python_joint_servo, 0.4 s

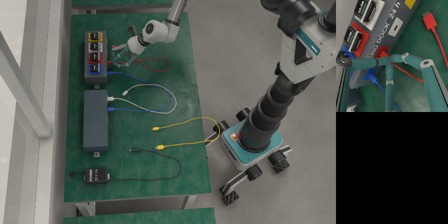R joints 42 80 -85 107 13 -45 -82, 552 -551 34, 58 -30 -76, -68 35 -65, 2, tips 0 -9 195, 6 -2 201, -7 -2 201. Torso joints 421. Base. Camera 941 398 1544, -28 -35 -89, -85 52 6
arm.servo_j([0.740, 1.400, -1.476, 1.863, 0.227, -0.788, -1.427])
arm.gripper.move(0.002)
arm.move_thumb(0.000, -0.009, 0.195)
arm.move_index(0.006, -0.002, 0.201)
arm.move_middle(-0.007, -0.002, 0.201)
torso.move(0.421)
base.move(0.000, 0.000, 0.000)

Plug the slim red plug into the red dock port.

arm.servo_j([0.738, 1.400, -1.476, 1.864, 0.226, -0.790, -1.425])
arm.gripper.move(0.011)
arm.move_thumb(0.000, -0.007, 0.197)
arm.move_index(-0.008, -0.005, 0.194)
arm.move_middle(0.007, -0.005, 0.194)
